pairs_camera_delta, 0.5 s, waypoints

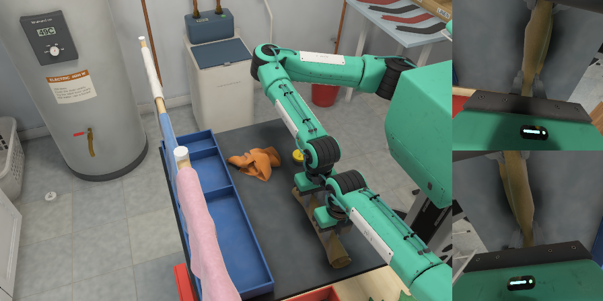R 249 150 1060, 3 70 72, -96 23 -18, 20. L 282 231 977, 3 70 71, 96 -22 17, 20. Base. Camera 923, -5 -70 -71

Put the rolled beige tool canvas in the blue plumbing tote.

R: position x=-29 y=-15 z=-26 rotation rx=-1.7 ry=-4.0 rz=+4.3 grip=-7 | L: position x=-29 y=-15 z=-25 rotation rx=-1.9 ry=-4.3 rz=+4.4 grip=-7 | base forward=+0 left=+0 turn_left=+0.0
